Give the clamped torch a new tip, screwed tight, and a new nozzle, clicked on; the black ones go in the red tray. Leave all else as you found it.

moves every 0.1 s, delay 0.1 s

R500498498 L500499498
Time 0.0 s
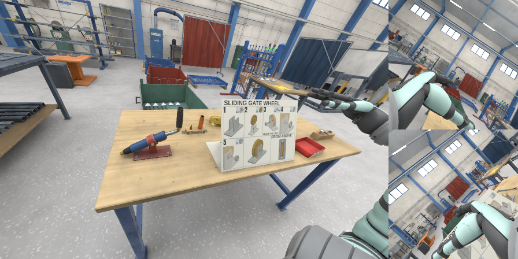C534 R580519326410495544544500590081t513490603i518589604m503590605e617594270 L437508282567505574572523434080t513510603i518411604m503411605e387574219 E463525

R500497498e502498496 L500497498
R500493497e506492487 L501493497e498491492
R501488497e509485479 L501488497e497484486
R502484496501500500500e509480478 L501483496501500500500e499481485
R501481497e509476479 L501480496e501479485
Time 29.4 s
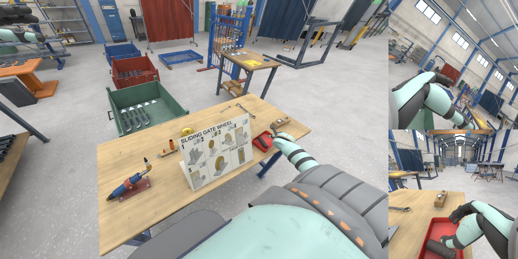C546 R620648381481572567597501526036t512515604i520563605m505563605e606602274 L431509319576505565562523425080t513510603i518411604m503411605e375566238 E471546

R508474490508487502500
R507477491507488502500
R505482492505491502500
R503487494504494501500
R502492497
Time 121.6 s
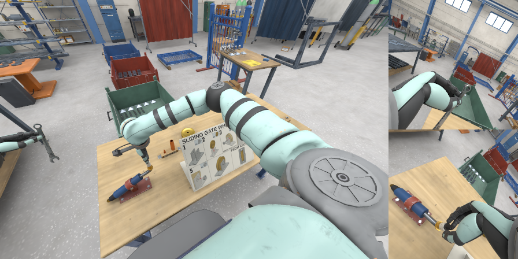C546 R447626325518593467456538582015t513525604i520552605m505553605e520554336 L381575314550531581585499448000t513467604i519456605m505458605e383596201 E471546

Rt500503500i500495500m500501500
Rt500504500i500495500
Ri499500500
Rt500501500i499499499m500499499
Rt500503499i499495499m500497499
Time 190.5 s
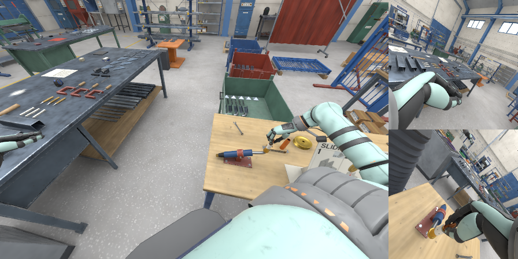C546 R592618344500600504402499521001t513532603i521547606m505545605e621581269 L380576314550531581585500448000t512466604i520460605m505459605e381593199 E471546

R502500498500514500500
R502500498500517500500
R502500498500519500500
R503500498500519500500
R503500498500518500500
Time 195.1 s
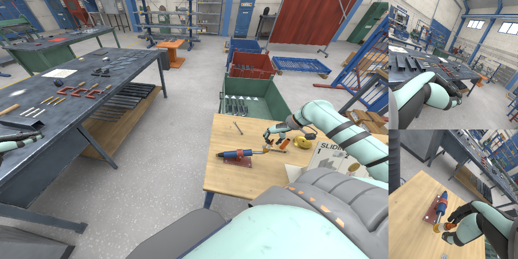C546 R591618343522597492411524538022t513522604i520557605m505556605e623573271 L380575314550531581585500448000t512466604i520460605m505459605e380593199 E471546

R498498497499451492500
R499498497500450493500
R500498497501451495500e496499514
R501498497502451497500
R501498498501451499500
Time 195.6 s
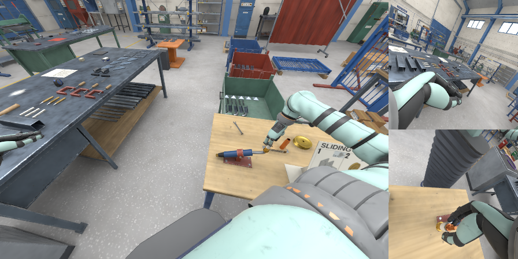C546 R591618343531593519421536450022t513522604i520557605m505557605e621570282 L380575314550531581585500448000t512466604i520460605m505459605e381593199 E471546

R502498498500451500500
R502498498500451500500e498505503
R502499498500450500500
R502499499500450500500e500500500
R502498500500451500500e501495500
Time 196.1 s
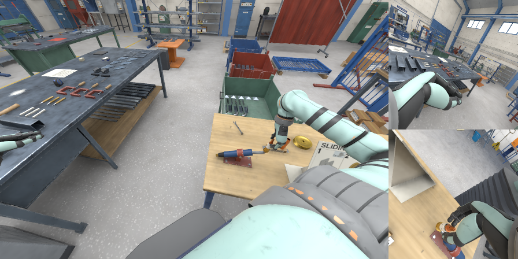C546 R591618343501593537496537407022t513522604i520557605m505557605e620571285 L380575314550531581585500448000t512466604i520460605m505459605e380593199 E471546

R502498500500451500500e502496497
R502498500500451500500
R502498500500451500500
R501499500501459500500
R500499500501470500500
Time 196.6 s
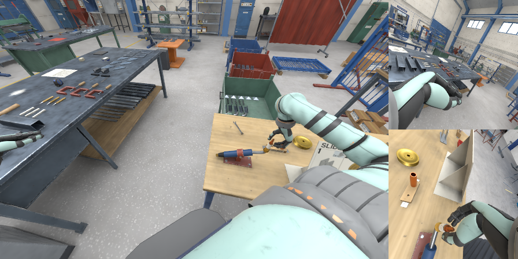C546 R592618343470593522574537443022t513522604i520557605m505557605e620574282 L380575314550531581585500448000t512466604i520460605m505459605e380593199 E471546

R500498500500483500500
hold
hold
Rt500501500i500498500m500498500
R500499499500500500500t500504500i500495500m500495500
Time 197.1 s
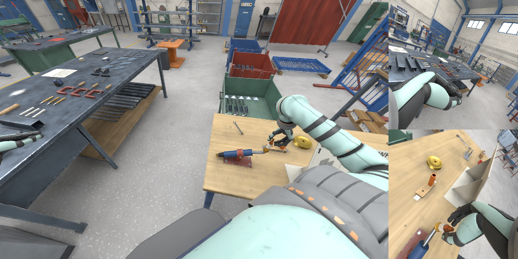C546 R592618343465593513587537467022t513522604i520557605m505557605e619580280 L380575314550531581585500448000t512466604i520460605m505459605e380593199 E471546

Ri500495500m500495500
Rt500504500i500494500m500495500
Rt500504500i500494500m500495500
Rt500499500i500494500m500495500
Ri500494500m500495500
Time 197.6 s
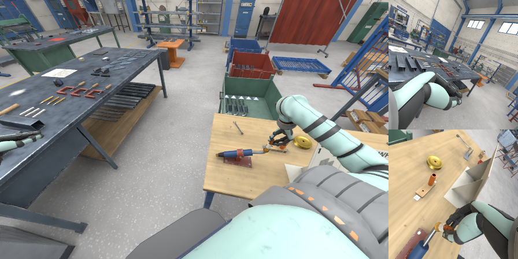C546 R592618343465593513587537467011t513526605i520549606m505550606e619580280 L380575314550531581585500448000t512466604i520460605m505459605e381593199 E471546

Ri500494500m500494500
Rm500493499
Rt500505499i500497498m500497498
Rt501510498i499496498m499496497
Rt501514496i498495498m499494496
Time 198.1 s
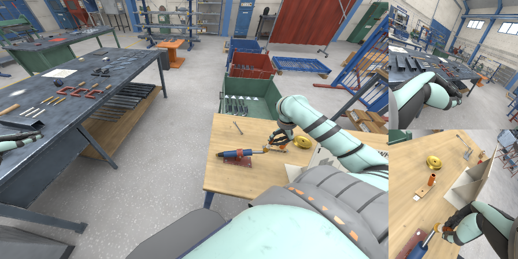C546 R592618343465593513587537467009t513524605i520543605m506547606e618580280 L380575314550531581585500448000t512466604i520460605m505459605e380593199 E471546

R498498500500501500500t501511497i499496498m499494497
R498498499500509500500t501511497i498495498m500493496
R498499498500521500500i498494497m500492496
R498499498500535500500m500493496
R497498498501547500500t500507498i499495498m499495498e504475509
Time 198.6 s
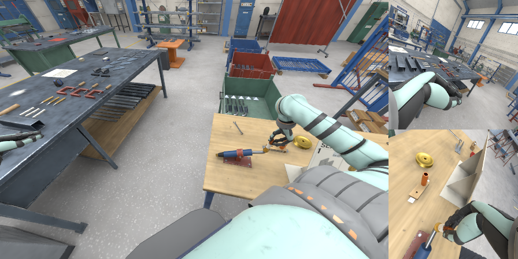C546 R592618343469593520577537448007t513526604i520544605m506548606e619576282 L380575314550531581585500448000t512466604i520460605m505459605e380593199 E471546

R497498499501553500500t501508498m499494498
R497498499500554500500t501509497
R497499500500554500500t501510497m500492497e501485505
R497499501500553500500t501510497
R498499502500554500500
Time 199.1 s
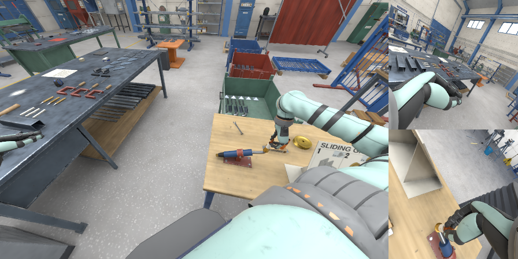C546 R591618343501593537498537407006t513527604i520542605m505549606e622564286 L380575314550531581585500448000t512466604i520460605m505459605e381593199 E471546

R499499503500554500500i499496499
R500500503501554500500e502498495
R501500503501554500500
R502500504500554500500
R502500504500554500500
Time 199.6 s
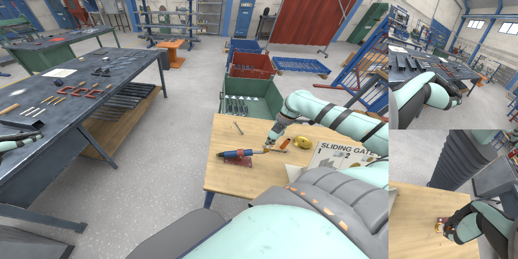C546 R591618343533593518419537455006t513528604i520542605m506550607e623560284 L381575314550531581585500448000t512466604i520460605m505459605e381593199 E471546

R503500503501554499500t501510497i498495498m499490496
R504500503501554499500e504497487
R505500502500554499500e504496487
R506500502500554500500
R507501501500554500500
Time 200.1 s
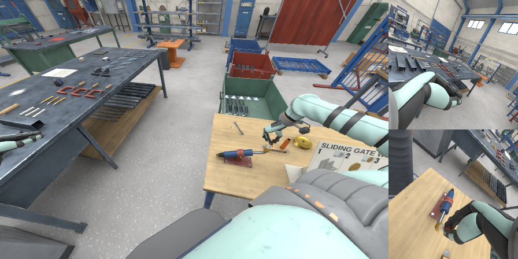C546 R591618344532593481420538547005t513529604i520542605m505551607e625557278 L381575314550531581585499448000t512466604i520460605m505459605e381593199 E471546

R507501500500554499500e502497491
R507500499500554499500e502506490
R507501498500554499500e501504494
R507501497500553499500e500500499
R506500496500553499500e500499500
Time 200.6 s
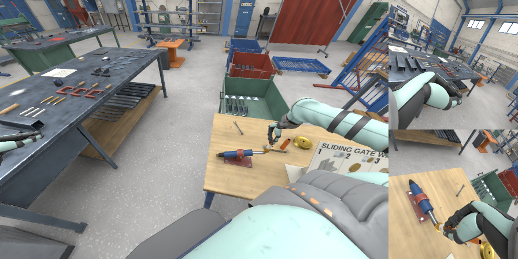C546 R591618344500593462499538593005t513529604i520543605m506550607e626556274 L381575314550531581585499448000t512466604i520460605m505459605e381593198 E471546

R505500496500545500500e499496504
R504500496500533500500e499496504
R503500496500519499500e500501501
R502500496499507499500e500501501
R502500496
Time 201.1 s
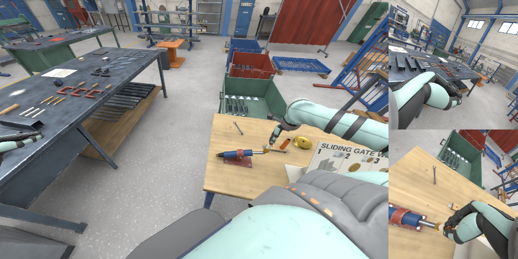C546 R591618344478593470554537576005t514529604i520543605m506550607e625555275 L381575314550531581585500448000t512466604i520460605m505459605e381593198 E471546

hold
R501498498500500500500
hold
hold
hold
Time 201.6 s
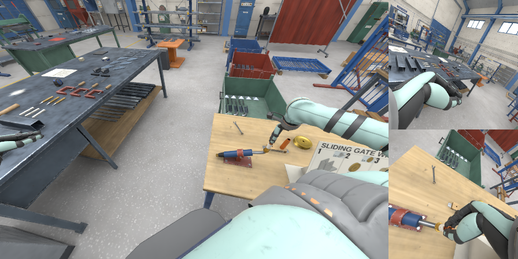C546 R591618344478593470555537575005t514529604i520543605m505550607e625555275 L381575314550531581585500448000t512466604i520460605m505459605e381593198 E471546

R500498499500500500500
hold
R500498498
hold
hold
R500498499
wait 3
R501499497500499500500t500507498i499497499m500494497
R501500496500498500500t500502500i500499500m500499500
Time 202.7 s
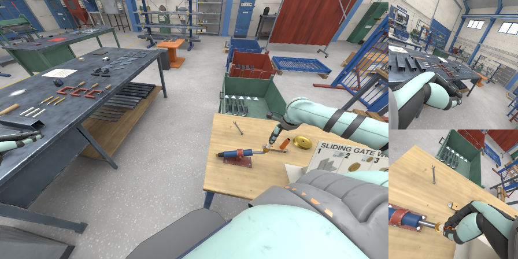C546 R591618345478593470555537575005t513528604i520542605m505549607e625555276 L380575314550531581585500448000t512466604i520460605m505459605e380593199 E471546

R501500496t500499500i500501500m500501500
R501500496500497500500t500499500i500501500m500502500
R501500497500489500500t500498500i500502500m500502500
R501500497499478500500t500497500i500502500m500503500
R500501498499463500500t500493500i500509499m500508499
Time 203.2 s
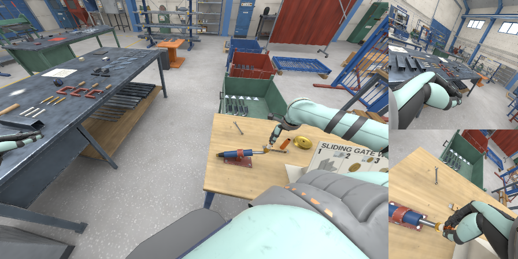C546 R591618344481593468547537580009t514526604i521545606m505551607e626556274 L381575314550531581585500448000t512466604i520460605m505459605e381593199 E471546

R499501498500452500500t499494500i500514499m500506499
R498500498500447500500t499497500i500513498m500503499e498520497
R498499498500446500500t499501500i498511498
R497498498500446500500i499502500
R497498498500446500500t500501500i500497501e496513507
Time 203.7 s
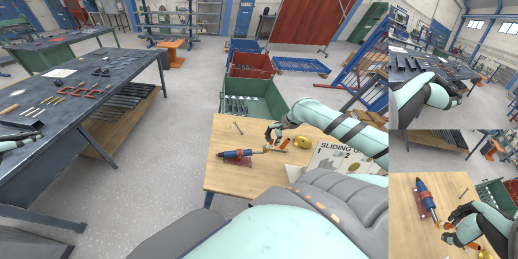C546 R591618344513593465469538587025t513521604i520560604m505557606e624565273 L380575314550531581585500448000t512466604i520460605m505459605e380593199 E471546

R498499498500447500500
R498499498500446500500i500497501
R499498497500446500500
R500498497500447500500e496504512
R500498497500447500500
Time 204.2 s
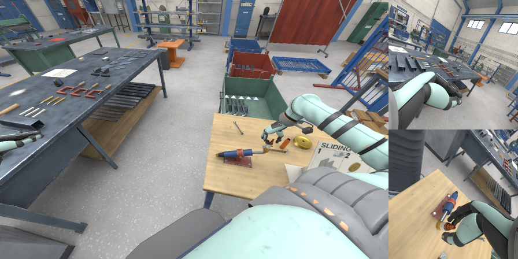C546 R591618343537593493409537517023t513522604i520557605m505557606e623569278 L380575314550531581585500448000t512466604i520460605m505459605e380593199 E471546

R500498497500446500500
R501499497500447500500e496501511
R502499497500447499500
R502498497500447499500e497502507
R502498497500447500500
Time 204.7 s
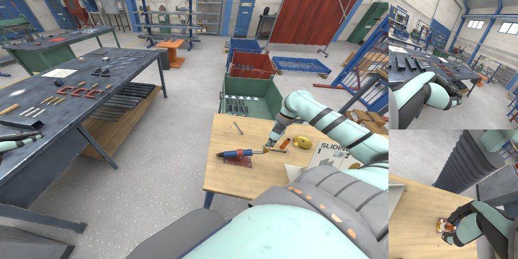C546 R591618343525593528439538430022t513522604i520557605m505557606e621571283 L380575314550531581585500448000t512466604i520460605m505459605e380593199 E471546

R502498499500447500500
R502499499500447500500e500499501
R503499499500447500500e501497499
R502498500500447500500e502498496
R502498501500447500500e502500494
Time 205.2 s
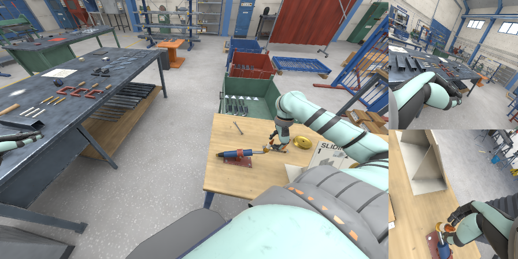C546 R592618343488593535529537412022t513522604i520557605m505557606e620571284 L380575314550531581585500448000t512466604i520460605m505459605e381593199 E471546

R502498501500449500500
R501498500500458500500
R500499500501470500500
R500499500501484500500
hold
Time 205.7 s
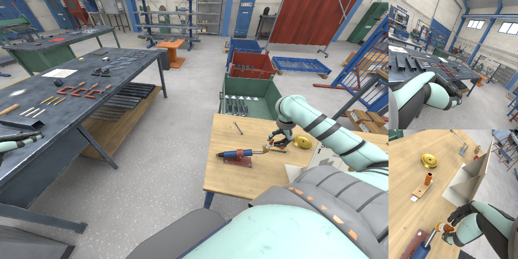C546 R592618344465593515585537464022t513522604i520557605m505557606e619578281 L380575314550531581585500448000t512466604i520460605m505459605e381593199 E471546

hold
Rt500502500i500497500m500496500
Rt500504500i500495500m500494500
Ri500494500m500494500
Rt500504500i500494499m500494499
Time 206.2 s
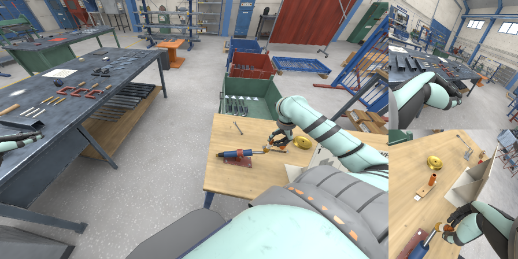C546 R592618344465593513587537467016t513524604i520553606m505553606e619579280 L380575314550531581585500448000t512466604i520460605m505459605e381593199 E471546

Rt500504500i500494499m500494499
Ri500495500m500494500
Rt500499500
Ri500496500m500493499
Rt500502500m500497499
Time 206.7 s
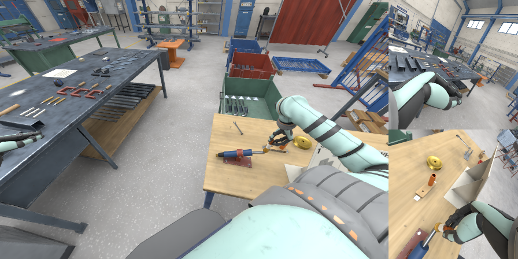C546 R592618344465593513587537467009t513525605i520546605m506548607e619579280 L380575314550531581585500448000t512466604i520460605m505459605e380593199 E471546

Rt500508498i499499499m499495497
R498499500t501512497i499498499m499494497
Rt501512496i499497498m499493496
R499499499500502500500t501512497i499495498m500492496
R499499499500511500500
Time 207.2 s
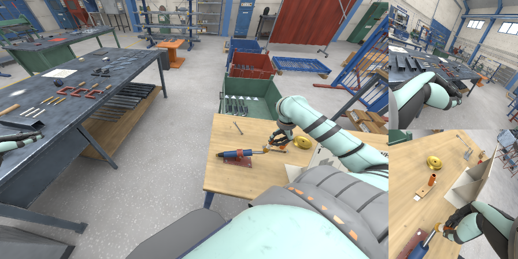C546 R592618344465593514587537467007t513527604i520545605m505548606e619579280 L380575314550531581585500448000t512466604i520460605m505459605e380593199 E471546

R498499498500523500500
R498499498500538500500t501510497i499496499m499493497
R497499498500549500500t500509497e504474510
R497499499500553500500i499497499m499494497
R497499500500554501500t501510497m500493497
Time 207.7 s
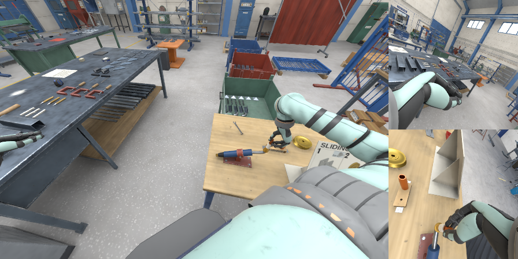C546 R591618343481593532549537421007t513527605i520545605m505548606e621568284 L380575314550531581585500448000t512466604i520460605m505459605e380593199 E471546

R498499501501553500500t501511497i499496498
R498499501501553500500i499495498m500492497e501492500
R499499502500554500500
R500499503500554500500
R501500503500554500500
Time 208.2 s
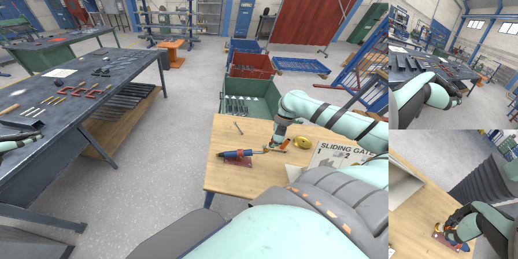C546 R591618343518593533457537418007t513528604i520545605m506550607e622560286 L381575314550531581585500448000t512466604i520460605m505459605e381593199 E471546

R501500503501554500500
R502500503501554499500
R503500503500554499500e504500488
R504500502500553500500
R505500502501553500500
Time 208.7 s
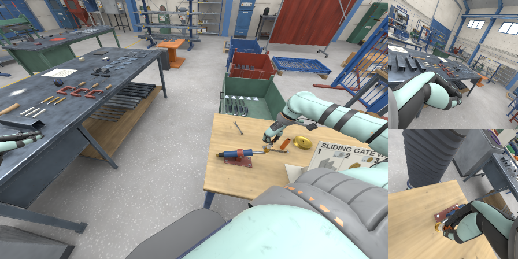C546 R591618344537593501407537495007t513528604i521546605m506550607e624558282 L381575314550531581585499448000t512466604i520460605m505459605e381593199 E471546

R505500501500554499500
R506500500500554499500t501510497i498493497m499490496
R506500500500553499500e503495489
R506500499500553499500e502504490
R506500498500554499500e502508490
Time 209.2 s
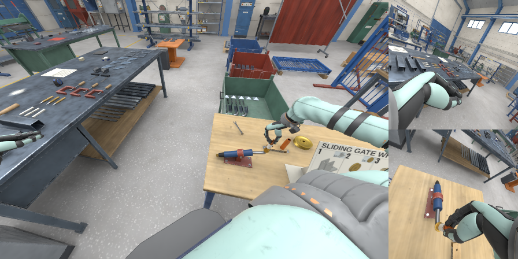C546 R591618344520593468448538577007t513528604i521546605m506550607e626554276 L381575314550531581585499448000t512466604i520460605m505459605e381593198 E471546

R506500497500554499500e501508493
R505500496500554499500e500500499
R505500496500552500500e500496501
R504500496500542500500e499501503
R502500496499530499500e499499505
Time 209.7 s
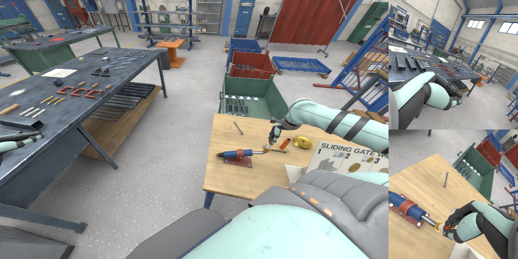C546 R591618344484593466537537585007t514528605i521546605m506549607e626556274 L381575314550531581585500448000t512466604i520460605m505459605e381593198 E471546

R502499496499516499500
hold
R501499497500501500500
hold
R500498498
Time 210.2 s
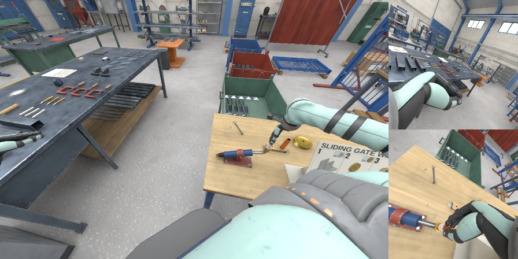C546 R592618344478593470554537575007t514528605i521545605m506549607e625555275 L380575314550531581585500448000t512466604i520460605m505459605e381593198 E471546

hold
hold
hold
R499498499500500500500
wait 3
R500498498t500511497
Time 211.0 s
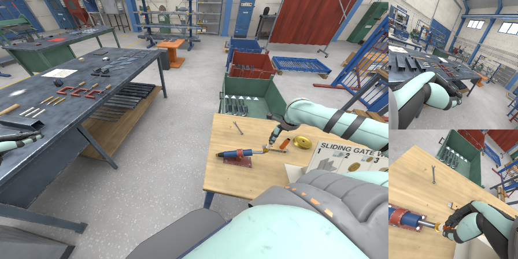C546 R591618344478593470555537575007t514528605i520545605m506549607e625555276 L380575314550531581585500448000t512466604i520460605m505459605e380593199 E471546

R500499497500499500500t500505499i499497499m499496498
Rt500499500i500501500m499500500
R500499496499498500500m500501500
R501499497499497500500t500498500i500502500m501502500
R500499498500489500500t500498500i500502500m501503500
